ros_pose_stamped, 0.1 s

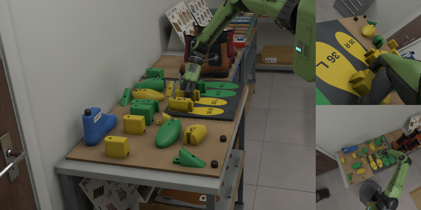R 360 -531 54, 18 -10 -98, 47 88 0, 65, tips 15 6 125, 24 87 125, 7 87 126, -10 40 66. Base. Camera 722 1074 746, -12 -91 -41, -98 16 -7
pose: {position: {x: 0.3597, y: -0.5307, z: 0.0540}, orientation: {x: 0.239, y: 0.965, z: -0.026, w: 0.102}}
gripper: {position: 0.0653}
thumb: {thumb_x: 0.0153, thumb_y: 0.0063, thumb_z: 0.1245}
index: {index_x: 0.0237, index_y: 0.0867, index_z: 0.1255}
middle: {middle_x: 0.0070, middle_y: 0.0866, middle_z: 0.1258}
ring: {ring_x: -0.0100, ring_y: 0.0402, ring_z: 0.0657}
base: {forward: 0.0000, left: 0.0000, turn_left: 0.000}

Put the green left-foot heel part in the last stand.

pose: {position: {x: 0.3602, y: -0.5316, z: 0.0803}, orientation: {x: 0.238, y: 0.966, z: -0.026, w: 0.102}}
gripper: {position: 0.0648}
thumb: {thumb_x: 0.0152, thumb_y: 0.0064, thumb_z: 0.1245}
index: {index_x: 0.0236, index_y: 0.0865, index_z: 0.1255}
middle: {middle_x: 0.0069, middle_y: 0.0864, middle_z: 0.1258}
ring: {ring_x: -0.0100, ring_y: 0.0403, ring_z: 0.0652}
